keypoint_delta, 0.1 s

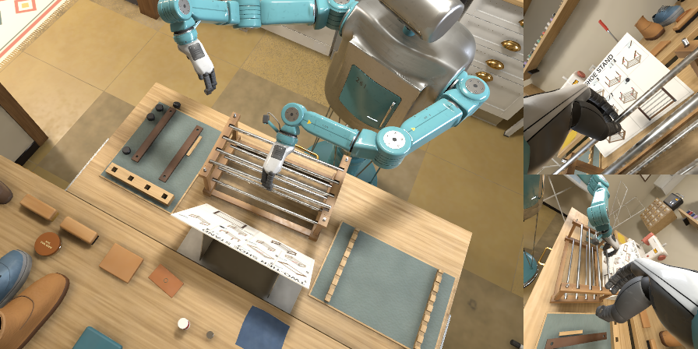R -121 919 737, 0 100 0, 53 0 -85, 37, tips 15 21 125, 21 73 126, 4 73 126. L 79 1072 486, -5 96 -28, 38 27 88, 7, tips 15 -39 124, 21 -60 125, 4 -61 125. Base. Camera 1271, 5 90 43, 100 -5 0

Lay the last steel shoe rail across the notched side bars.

R500500500498500504503500496t500500500i500501500 L497507500498497495503501507t501489496i500508497m500503499
